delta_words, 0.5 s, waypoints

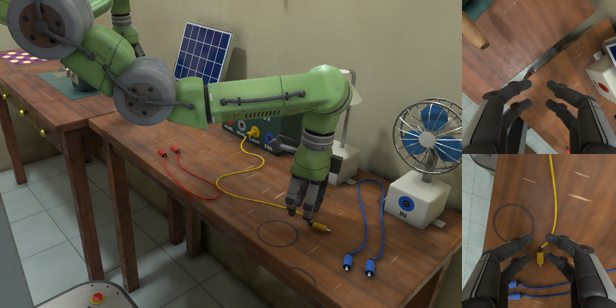R 161 479 665, -4 100 2, 48 0 88, 22, tips 19 -19 146, 18 19 147, -18 20 146, -18 -20 146. L -327 386 1283, 3 100 6, 100 -3 4, 24, tips 18 20 147, 18 -20 147, -18 -20 147, -18 20 146. Base. Camera 522, 1 47 88, 100 -2 0

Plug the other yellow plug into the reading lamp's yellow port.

R down 29 away 3 cw 1 close 9t500504500i500493499m500494499r500506499 L right 0 tipaway 0 open 1t500500500i500500501m500500501r500500501 B499500500
